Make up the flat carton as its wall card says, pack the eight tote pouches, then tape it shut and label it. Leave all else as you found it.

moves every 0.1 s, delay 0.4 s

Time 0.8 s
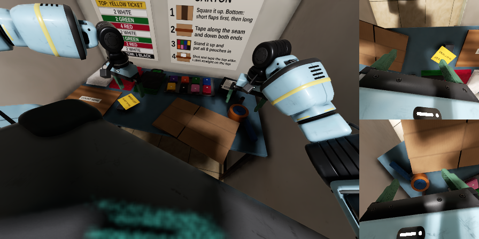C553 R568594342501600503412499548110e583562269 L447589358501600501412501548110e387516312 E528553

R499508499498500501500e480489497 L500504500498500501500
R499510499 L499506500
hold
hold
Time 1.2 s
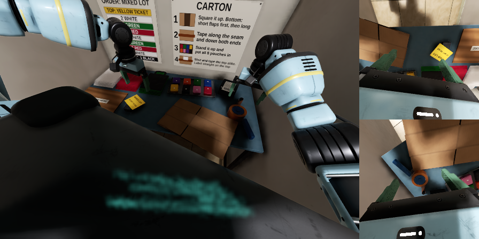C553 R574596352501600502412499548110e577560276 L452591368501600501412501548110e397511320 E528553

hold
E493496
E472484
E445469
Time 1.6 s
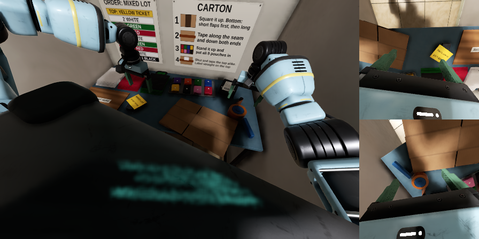C553 R574599353500600501412499548110e575560277 L452593369500600499412501548110e399512321 E528553

E427458
E431460
E453473
hold
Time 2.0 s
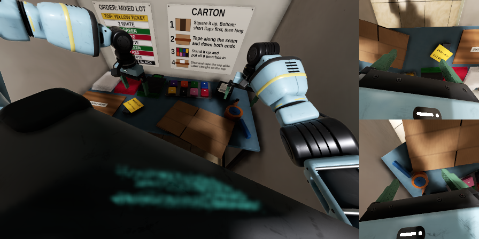C550 R562600358500600501408499540110e570562283 L440594363500600499408501539110e391513310 E523549

hold
hold
hold
hold
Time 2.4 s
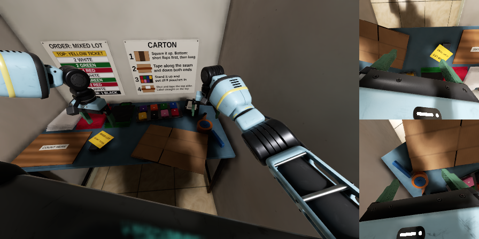C542 R529603368499600501401499517110e555565297 L410597344501600499401501517110e374516281 E509542

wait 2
B500502499
B500505498
B500509496
B501513494
B501517493
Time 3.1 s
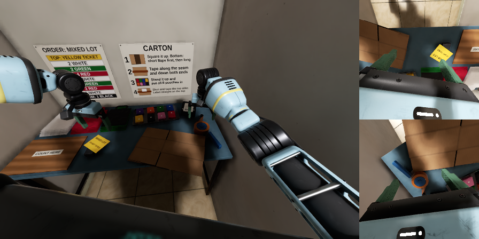C541 R528603368499600501401499516110e554565297 L408597343501600499401501516110e374516280 E509541

B501520492
B501523490
B501526489
B501529488
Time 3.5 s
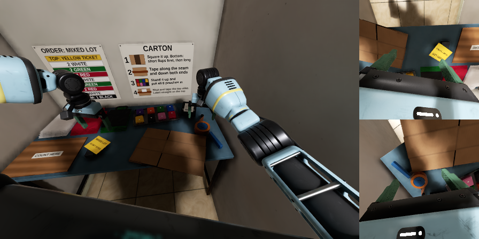C541 R528603368499600501401499516110e555565297 L408597343501600499401501516110e374516280 E509541

B502531487
B502533486
B502535485
B502537484
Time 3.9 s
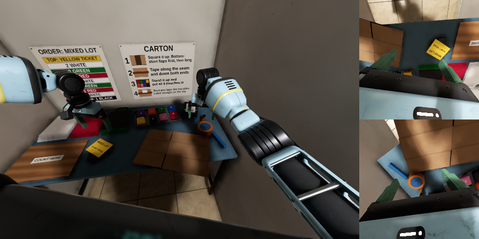C541 R528603368499600501401499516110e554565297 L408597343500600499401501516110e374516280 E509541

B502538484
B502539483
B502539483
B502539483
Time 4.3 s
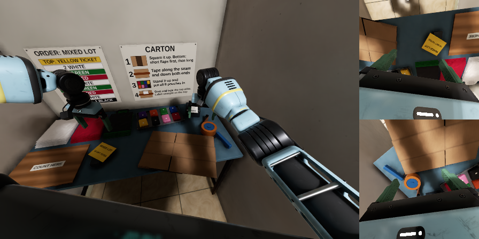C541 R528603368499600501401499516110e556565297 L408597343501600499401501516110e375516279 E509541

B502539484
B502538484
B502537484
B502536484
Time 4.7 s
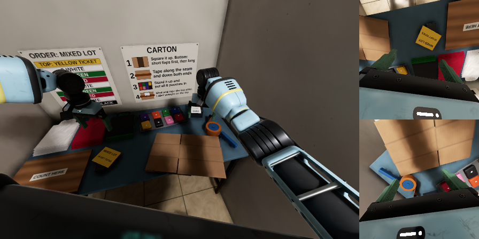C541 R528603368499600501401499516110e555565297 L408597343501600499401501516110e374516280 E509541

B502535485
B502533486
B502530487
B502527488
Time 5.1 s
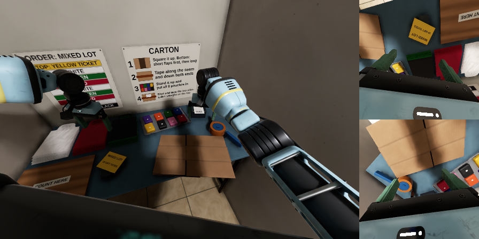C541 R528603368499600501401499516110e555565297 L408597343501600499401501516110e374516280 E509541

B501525490
B501522491
B501519492
B501515493
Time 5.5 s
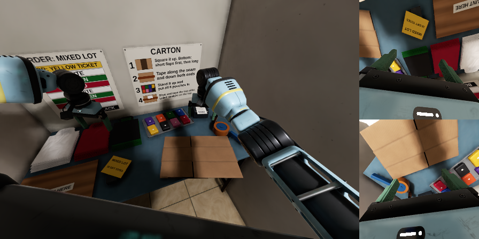C541 R528603368500600501401499516110e555565297 L409597343501600499401501516110e374516280 E509541

B500512495
B500508497
B500505498
hold
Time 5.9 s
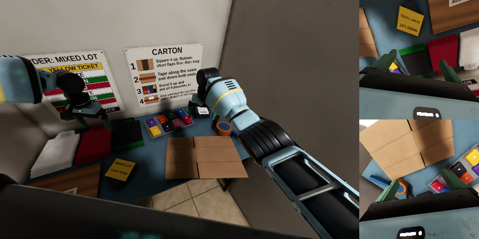C541 R528603368500600501401500516110e555565297 L409597343501600499401501516110e374516280 E509541

hold
hold
R500500500500500500466 L485504488502505495460
L468509476504509490460
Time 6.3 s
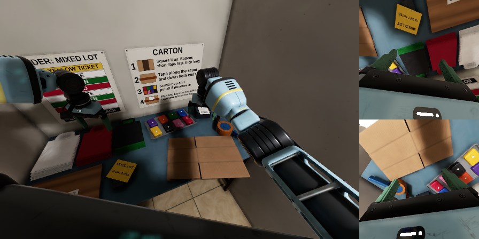C541 R528603368500600501401499516110e555565297 L408597343501600499401501516110e374516280 E509541

L466512472505510489460
L476511478505509492460
L486509484504507495460
L490507487503506496460e489571474
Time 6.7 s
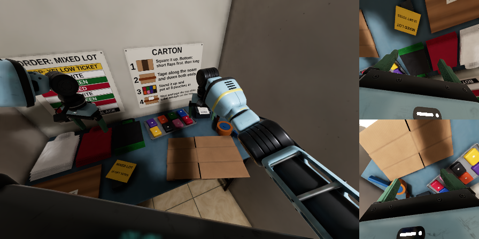C542 R528603368499600501401499516090e554565297 L402599338508600502403507522088e365523270 E508541

L489507487503506495460e497573478
R499500500 L486508486503506495469
L484513481504508494500
L484517474507512492500
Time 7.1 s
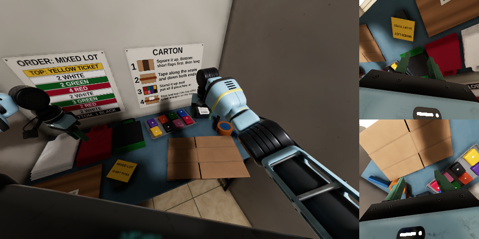C541 R528603369499600501401499516076e554565297 L394603331519598507407515534030e355550255 E509541

L483522468510514490500
R500500499 L490529465513517490500
L502537464516520491500
R502502499500500501500 L520541470517521494500
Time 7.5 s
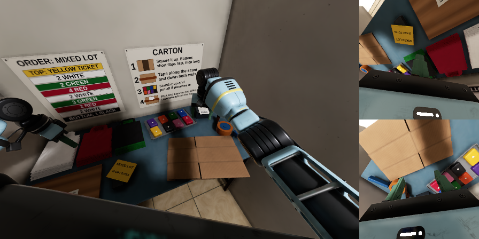C541 R528604369499600501401499516076e555564297 L388608322530595511415521547000e358577243 E509541

R506505498501500502500 L536541480517520498500
R516511495503500503500 L542534492515516502500
R526517490505499504500 L542526500511512504500
R532520486506499505500 L541521505509509505500
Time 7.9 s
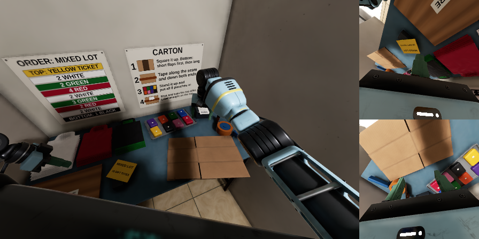C541 R528604368499600501401499516076e555565297 L389623308547586521434518573000e370597223 E509541

R537521482506499506500 L546521510509509507500
R541522479507499506500 L553521515509510509500
R542523478507499505500 L557519520508510511500e511517526
R540522479506499504500 L557517524507509511500e514520536
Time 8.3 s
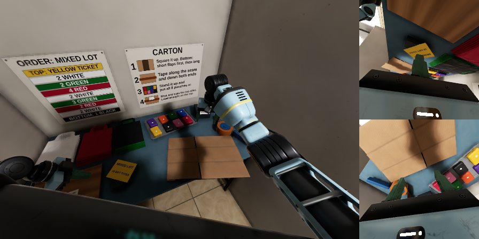C541 R538610364493600507401492515076e569581292 L406635307548584527449501586000e378605216 E509541

R537520481505499503500 L555515527506508512500e519521544
R535520482505499503500 L553513529505507513500e525521550
R533517484506499502500 L553510532504507513500e533520555
R531518484505499501500 L553511533503507514500e540517556
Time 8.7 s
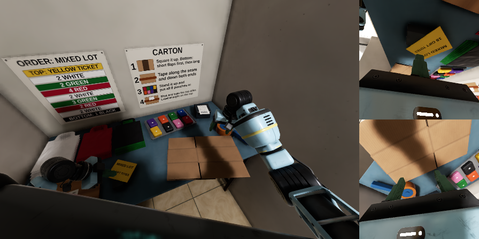C541 R555619355486597518402484512076e586597279 L430644315539587531463483592000e383612226 E509541

R529515487504499501500 L551508536502507514500e545512557
R527516488504499501500 L550506537501507514500
R526518489505499501500 L546505536501506514500
R527519492506498501500 L541502533501505513500
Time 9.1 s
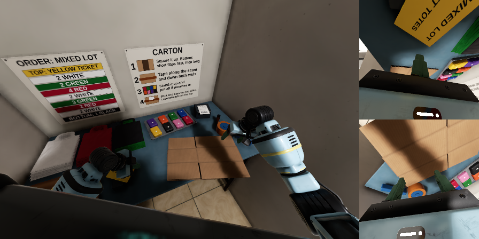C541 R570627348483595525402480509076e598605265 L453648328525591534478472593000e397621249 E509541

R524526506508496500500 L525501521500503508500
R518532521511494499500
R509523518508495498500 L499501501
R502508508
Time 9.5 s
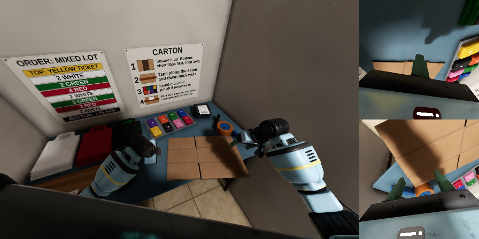C541 R581634343481593532403478505076e605608253 L473650344509594533493467594000e417621271 E509541

hold
hold
R498511500 L501512499
R497521501 L503522500
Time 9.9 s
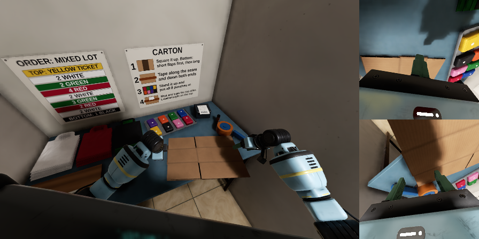C541 R587643349480589540402480497076e606609252 L475650346507594533494467594000e420621274 E509541

R496526502 L504525500500501499500
R497523502501500500500 L504520501
R497521501 L504515499
R497517501 L505508499
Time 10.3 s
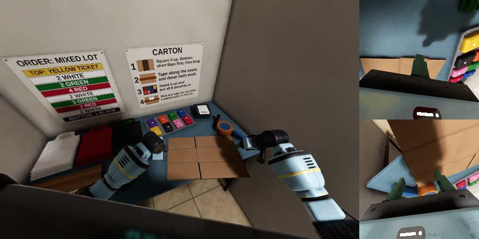C541 R586648350480590540402480497076e604610251 L476655346507594533494468594000e420621273 E509541

R496511501 L505503500
R495507500 L507503500
R494503500 L508503500
R493500500 L506503500500500499500
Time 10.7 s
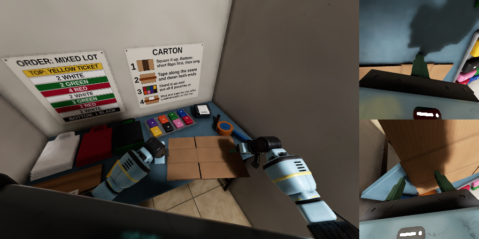C541 R585657351480589541402480497076e602612251 L477661346507594533495467594000e421622272 E509541

R495499501
R498500501
hold
hold
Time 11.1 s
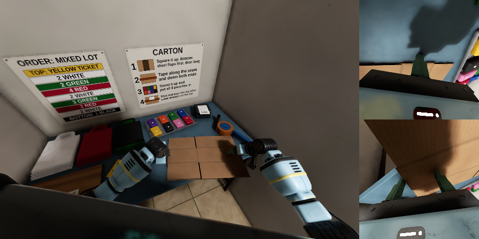C541 R582658350480589541402480497076e600613251 L478661346506594534494467594000e422622272 E509541

hold
hold
hold
R501500501
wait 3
R497500501
R494499501499500501500 L504502500
R494492501499500502500
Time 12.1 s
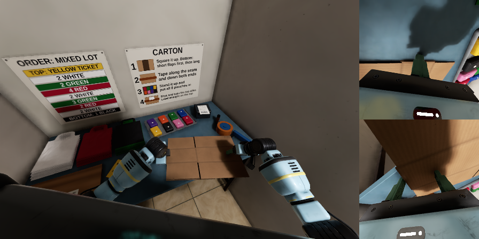C541 R582658350480589541402480497076e600613251 L478661346506594534494467594000e422622272 E509541

R493483501500500504500
R492475501500500506500 L503502500
R490471501500499507500
R487470500500499506500
R484472500500499505500 L504502500
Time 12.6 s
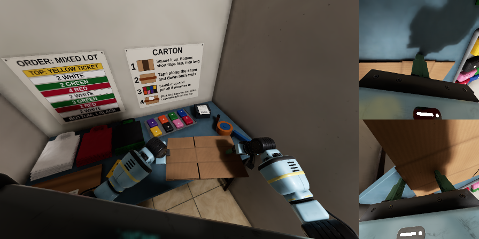C541 R581656350480589540402479498076e600613252 L478661346506594533494467594000e422622272 E509541

R482473500 L506502500
R479472500 L508501500
R476472500 L510501500500501495500
R472473499 L513500500500501491500
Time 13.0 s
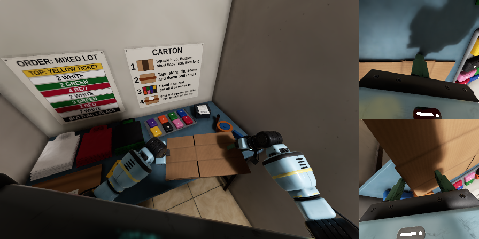C541 R579643351475588541404474498077e602611253 L478661346506594533494467594000e421622272 E509541

R468474499 L518499500501501487500
R463476499 L522498500501502483500
R456480499 L527498500501503480500
R467479500 L517498503501501481500
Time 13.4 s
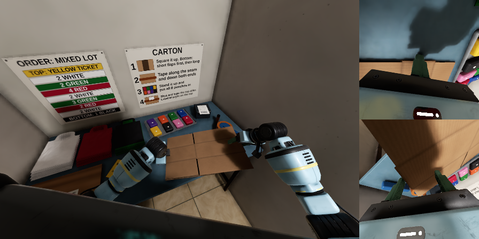C541 R577631351477588541403475499078e602608257 L478661346507594533493467594000e421622272 E509541

R467483498 L513498501501500481500
R465489498 L509499500501500481500
R463493499 L506499500501500480500e494505483
R464499499 L504499500501500480500
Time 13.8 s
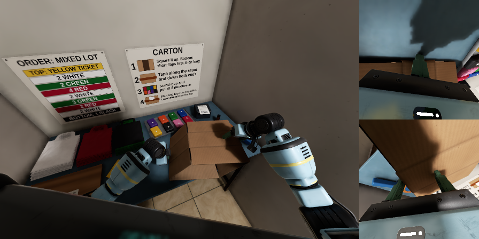C541 R564621350474588541404472498076e598607262 L485661346527590533488469594000e421624267 E509541

R467504499 L503499500501500482500
R471505499 L502499500501500484500
R476507499 L501499500501500487500
R480508499 L498497500500500491500
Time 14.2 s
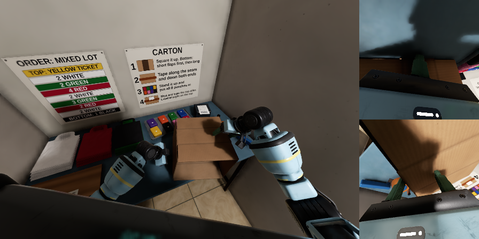C541 R547616349472587540404471497076e590608267 L488660346554577534478473594000e418626261 E509541

R481508499 L484486499
R482509499 L468473499500500499500
R481511499 L457468499499499499500e469491495
R482513499 L453472498496499497500e469489495
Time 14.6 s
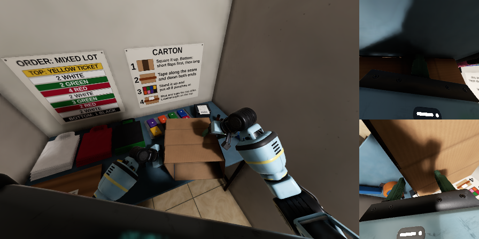C541 R537618349472587540404471497076e584609268 L489659346567565535474476594000e416626258 E509541

R484515499 L453477498495499496500e471488495
R487514499 L457478500494498496500
R488514499 L463479499493498496500
R489513500 L470477499492498495500
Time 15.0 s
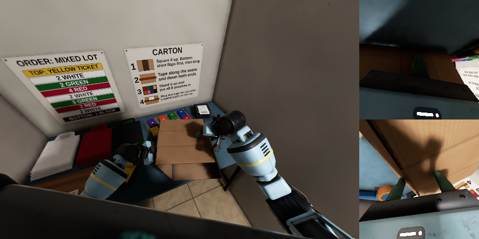C541 R529622349472587540405470497076e579611268 L474648345569564535472479594000e403622256 E509541

R492511500 L478478500492497494500
R495509500 L486482501492497494500
R497505500 L494490500493498495500
L498495500493498495500
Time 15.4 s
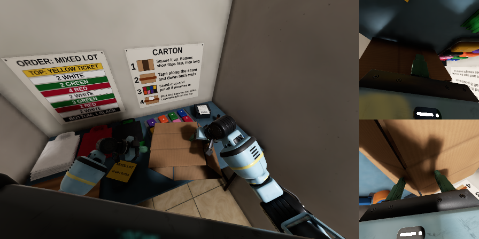C541 R523627349472587540404471497076e576612267 L457639345572563531469489594000e393617255 E509541

R500500500 L500498500493498495500
L500498500494498496500
L500499500496499497500
hold
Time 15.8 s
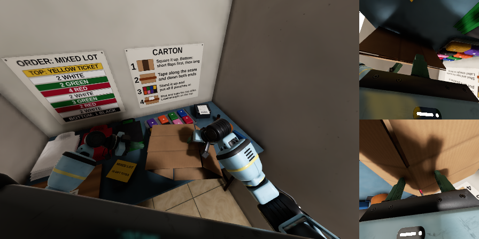C541 R521630349472587540404471497076e575613267 L452632345576559526465504593000e391615257 E509541

L501500500500500500500
hold
hold
hold
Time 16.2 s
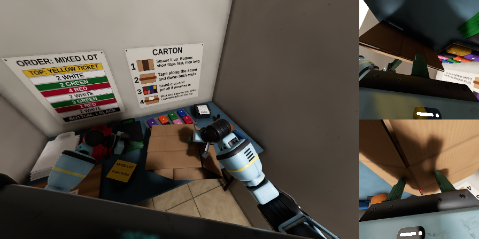C541 R521630349472587540404471497076e575613267 L452631345578557523464512592000e392615258 E509541

hold
R499500500
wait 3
L499500501497499498540
R500501499 L499499501494498496540
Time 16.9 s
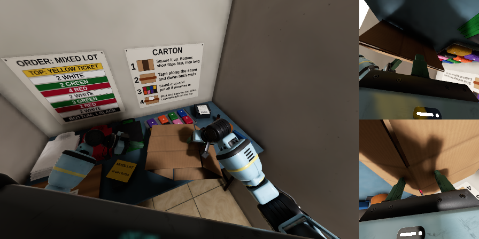C541 R521630349472587540404471497076e575613267 L452631345578558524464511592000e392615258 E509541

L500498501493497496540
L500498500493498496540
R500500500 L500498500493498495540
L500499500493498495540
L500499500493498495528
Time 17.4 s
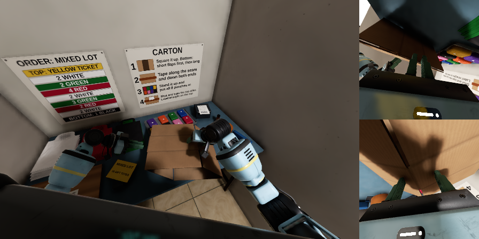C541 R521630348472587540404471497076e575613267 L451631345580556522462518591026e392615259 E509541

L500498500493498495500
L500499500493498495500
L500499501494498496500
L500499500494497496500
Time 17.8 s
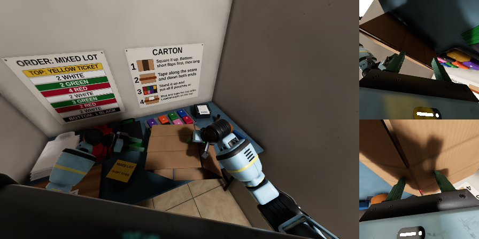C541 R521630348472587540404471497076e575613267 L451630345583553519461530587084e393615260 E509541

L500499500493497495500
L500500500493498495500
L500499500494498495500
L500500500494498496500
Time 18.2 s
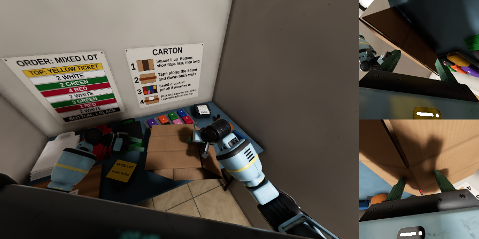C541 R521630348472587540404471497076e575613267 L452629345586549516461541583090e394616261 E509541

L500500500493498496500
L500500500493498495500
L500500500493498495500
L501500500494498495500
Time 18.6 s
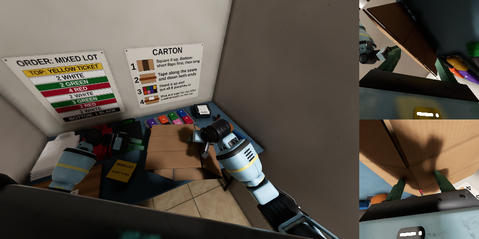C541 R521630348472587540404471497076e575613267 L451629345589544515462552577090e395616261 E509541

L500500500494498495500
L500501500493498495500
L500500500493498496500
L500500500494497496500
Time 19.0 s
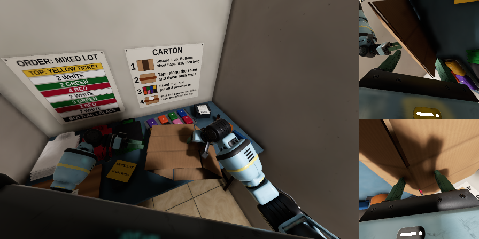C541 R521630348472587540404471497076e575613267 L452629345591539513464562570090e396617261 E509541

L500501500494497495500
L500501500493498495500
L500501500493498495500
L500501500493498495500
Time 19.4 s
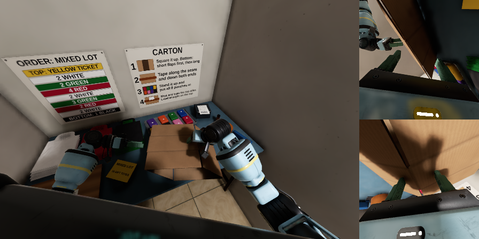C541 R521630348472587540404471497076e575613267 L452629345593534512466571562090e397617261 E509541

L500502500494498496500
L500501500494498496500
L500502500493498495500
L500502500493498495500
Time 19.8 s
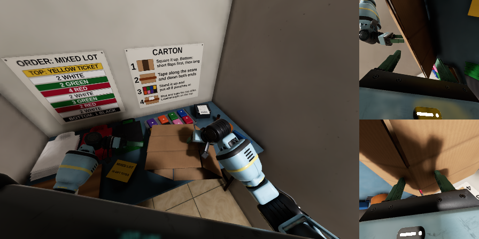C541 R521630348472587540404471497076e575613267 L452630345595528512470579553090e398618261 E509541

L500501500494498495500
L500502500494498496500
L500503500493498496500
L500502500493498495500
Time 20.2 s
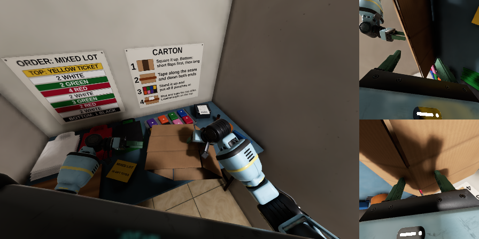C541 R521630348472587540404471497076e575613267 L451630345597523512474587543090e399619261 E509541

L500502500493498495500
L500502500493497496500
L500502500494497496500
L500502500494498495500
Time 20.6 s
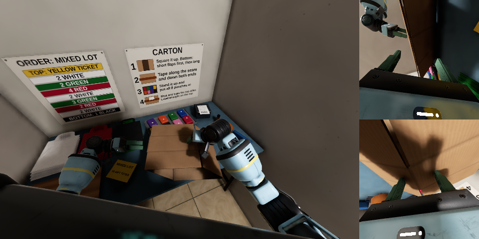C541 R521630348472587540404471497076e575613267 L451631345598518513479591535090e400619261 E509541

L501503500493498495500
L501503500493498495500
L500503500494498495500
L499503500494498496500
